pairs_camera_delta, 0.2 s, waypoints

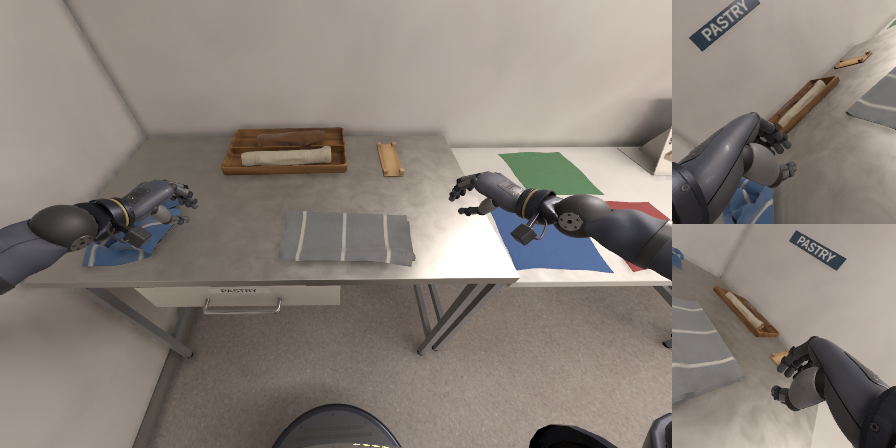R 295 -49 622, -26 25 93, -46 -88 11, 21, tips 15 29 125, 21 65 125, 4 65 125, -13 65 122, -28 67 109. L -346 -30 605, 13 29 95, -28 93 -25, 20, tips 15 -29 124, 21 -64 126, 4 -64 125, -13 -65 122, -27 -67 110. Base. Head -3 49. Camera 1438, 0 -66 -75

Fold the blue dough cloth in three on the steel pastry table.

R: position x=-3 y=-1 z=+3 rotation rx=-0.2 ry=+0.1 rz=-0.1 grip=+1 thumb thumb_x=+0 thumb_y=+0 thumb_z=+0 index index_x=+0 index_y=+1 index_z=+0 middle middle_x=+0 middle_y=+1 middle_z=+0 ring ring_x=+0 ring_y=+0 ring_z=+0 little little_x=+0 little_y=-1 little_z=+0 | L: position x=-2 y=+0 z=+3 rotation rx=-0.2 ry=+0.1 rz=-0.1 grip=-1 thumb thumb_x=+0 thumb_y=+0 thumb_z=+0 index index_x=+0 index_y=+0 index_z=+0 middle middle_x=+0 middle_y=+0 middle_z=+0 ring ring_x=+0 ring_y=+0 ring_z=+0 little little_x=+0 little_y=+0 little_z=+0 | base forward=+21 left=+1 turn_left=+4.6
